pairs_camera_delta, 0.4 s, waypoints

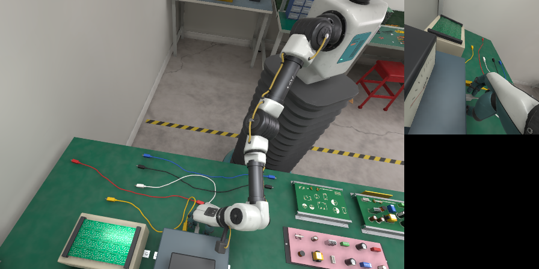R -10 336 752, -17 72 67, -84 -46 27, 29, tips 15 26 125, 24 70 125, 6 70 125, -10 41 64, -22 40 57. Base. Camera 870, 8 -62 -78

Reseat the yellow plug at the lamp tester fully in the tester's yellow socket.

position x=+2 y=-9 z=-6 grip=-1 thumb thumb_x=+0 thumb_y=+0 thumb_z=+0 index index_x=+0 index_y=-2 index_z=+0 middle middle_x=+0 middle_y=-1 middle_z=+0 ring ring_x=+0 ring_y=-1 ring_z=+2 little little_x=+0 little_y=+0 little_z=+1 | base forward=+0 left=+0 turn_left=+0.0
